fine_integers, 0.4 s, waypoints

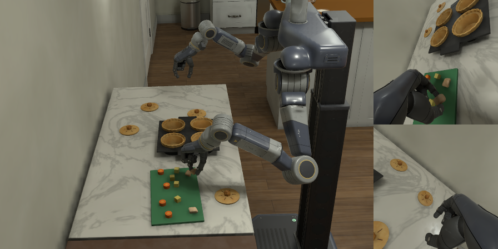R 463 -314 153, 0 0 -100, 100 0 0, 21, tips 15 21 125, 16 72 125, 6 43 74, -10 40 66, -21 39 60. L 419 313 69, 13 12 -98, -67 75 0, 7, tips 15 -31 124, 15 -63 125, 7 -44 66, -10 -41 59, -21 -40 53. Base. Camera 408 1669 1021, 2 -87 -49, -100 -1 -3
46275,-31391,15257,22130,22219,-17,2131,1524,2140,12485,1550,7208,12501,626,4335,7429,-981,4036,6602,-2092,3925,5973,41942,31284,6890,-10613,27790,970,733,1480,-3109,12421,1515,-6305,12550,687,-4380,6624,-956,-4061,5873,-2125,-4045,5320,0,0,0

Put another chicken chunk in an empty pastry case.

46296,-31413,15263,22135,22223,-7,2093,1536,2142,12489,1543,7229,12503,623,4347,7473,-985,4036,6602,-2119,3952,5961,41019,21462,8454,-13892,26423,1186,0,1539,-3746,12232,1598,-5545,12352,685,-4479,6487,-1055,-4203,5742,-2086,-4055,5322,1,-8,1
